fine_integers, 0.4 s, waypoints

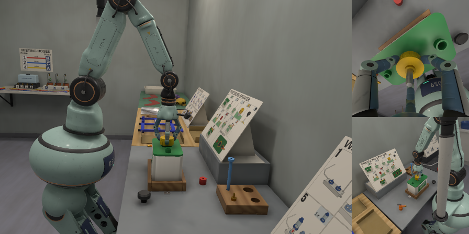R 300 22 931, 0 1 -100, -82 -57 -1, 51, tips 0 -34 146, 29 17 146, -28 17 146. Base. Camera 364 -1064 1278, -3 97 -22, 100 4 5
29990,2236,93067,-27728,14585,16,5067,0,-3425,14592,2866,1659,14589,-2795,1684,14583,0,0,0

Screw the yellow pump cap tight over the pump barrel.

30018,2211,92980,-25356,18385,102,3577,0,-1018,13648,54,-38,13189,-107,-124,13183,-13,12,0
